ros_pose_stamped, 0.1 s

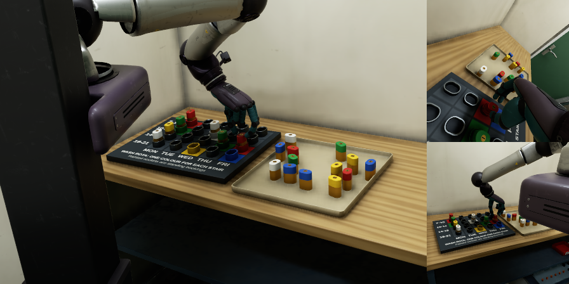R 514 -200 75, 0 0 -100, -36 -93 0, 26, tips 14 26 124, 24 67 125, 6 67 125, -10 42 56, -22 41 51. Camera -842 -457 629, 90 22 -39, 20 -98 -9
pose: {position: {x: 0.5140, y: -0.2004, z: 0.0749}, orientation: {x: 0.983, y: -0.182, z: 0.002, w: 0.002}}
gripper: {position: 0.0256}
thumb: {thumb_x: 0.0142, thumb_y: 0.0261, thumb_z: 0.1241}
index: {index_x: 0.0237, index_y: 0.0668, index_z: 0.1250}
middle: {middle_x: 0.0064, middle_y: 0.0666, middle_z: 0.1251}
ring: {ring_x: -0.0099, ring_y: 0.0424, ring_z: 0.0559}
little: {little_x: -0.0217, little_y: 0.0414, little_z: 0.0507}

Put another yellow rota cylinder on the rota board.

pose: {position: {x: 0.5051, y: -0.2257, z: 0.1032}, orientation: {x: 0.991, y: -0.134, z: 0.001, w: 0.002}}
gripper: {position: 0.0275}
thumb: {thumb_x: 0.0144, thumb_y: 0.0262, thumb_z: 0.1241}
index: {index_x: 0.0236, index_y: 0.0673, index_z: 0.1250}
middle: {middle_x: 0.0063, middle_y: 0.0673, middle_z: 0.1252}
ring: {ring_x: -0.0099, ring_y: 0.0404, ring_z: 0.0619}
little: {little_x: -0.0217, little_y: 0.0394, little_z: 0.0557}
